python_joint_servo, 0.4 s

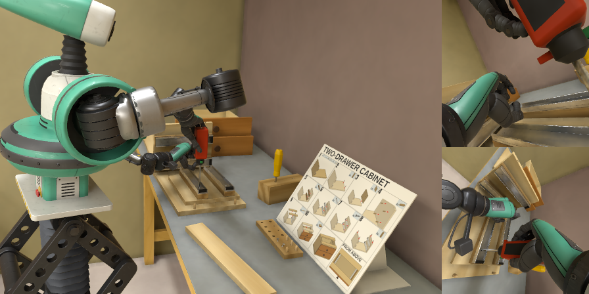R joints 106 10 -106 102 56 -56 41, 453 133 207, 35 -20 -92, 50 86 0, 35, tips 3 16 123, 19 64 123, 4 68 124, -13 72 121, -30 67 110. L joints 22 56 -59 110 -55 -63 119, 531 244 110, 82 5 -57, -55 -24 -80, 10, tips 17 -29 106, 18 -65 108, 7 -44 74, -10 -40 66, -21 -39 60. Torso joints 318. Base. Camera -234 -1080 646, 52 80 -30, 85 -53 5
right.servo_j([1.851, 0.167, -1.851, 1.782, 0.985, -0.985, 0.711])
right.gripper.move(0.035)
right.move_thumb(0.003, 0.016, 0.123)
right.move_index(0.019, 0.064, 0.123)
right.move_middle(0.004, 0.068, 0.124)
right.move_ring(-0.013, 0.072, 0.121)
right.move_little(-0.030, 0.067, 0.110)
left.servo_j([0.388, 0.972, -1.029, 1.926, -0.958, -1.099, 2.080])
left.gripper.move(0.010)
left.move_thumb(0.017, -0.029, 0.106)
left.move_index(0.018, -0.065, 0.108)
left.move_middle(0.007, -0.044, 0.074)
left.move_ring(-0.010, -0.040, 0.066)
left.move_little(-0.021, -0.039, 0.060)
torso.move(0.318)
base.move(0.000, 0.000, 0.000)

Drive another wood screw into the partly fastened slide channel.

right.servo_j([1.834, 0.165, -1.863, 1.773, 0.974, -0.978, 0.721])
right.gripper.move(0.020)
right.move_thumb(0.015, 0.064, 0.106)
right.move_index(0.020, 0.042, 0.115)
right.move_middle(0.005, 0.057, 0.120)
right.move_ring(-0.013, 0.067, 0.120)
right.move_little(-0.028, 0.065, 0.109)
left.servo_j([0.390, 0.970, -1.028, 1.923, -0.956, -1.096, 2.079])
left.move_thumb(0.017, -0.028, 0.107)
left.move_little(-0.022, -0.039, 0.059)
